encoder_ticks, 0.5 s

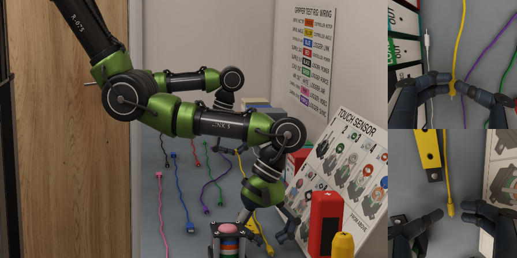R joints 20 26 60 -13 -113 -20, 560 -418 19, 17 -6 -98, 98 -1 18, 27, tips 0 -23 129, 12 21 131, -12 22 130. L joints -7 16 80 3 -112 4, 587 154 47, 40 -5 -92, -92 4 -40, 4, tips 0 11 126, 12 -9 130, -12 -10 130. Torso joints 750. Base. Camera 294 -1489 527, 9 97 -23, 100 -9 1
2275,2349,2727,1903,759,1821,27,0,-23,129,12,21,131,-12,22,130,1968,2229,2962,2080,768,2097,4,0,11,126,12,-9,130,-12,-10,130,750,0,0,2048

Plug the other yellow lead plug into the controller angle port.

2275,2486,2451,1901,778,1825,27,0,-23,129,12,22,131,-12,22,130,1968,2227,2965,2080,767,2097,0,0,2,121,12,0,125,-12,-2,125,750,0,0,2048
